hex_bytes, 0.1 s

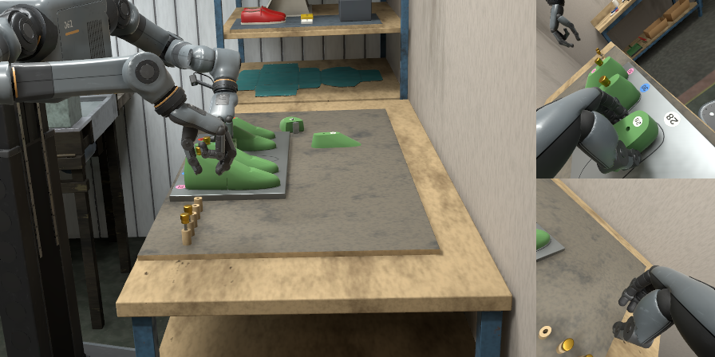R -136 465 1447, 0 100 0, 100 0 5, 25, tips 17 26 123, 25 67 125, 6 67 124, -13 40 66. L -151 568 1933, 0 100 1, 7 -1 100, 42, tips 16 -17 124, 26 -74 124, 6 -76 125, -14 -43 56. Base. Camera 634, -1 32 95, 100 4 0

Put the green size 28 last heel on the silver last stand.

800800800800800800BC5800800800800800800800800800800800800800808821800800800B7A800800800800800800800800800800800800800800800
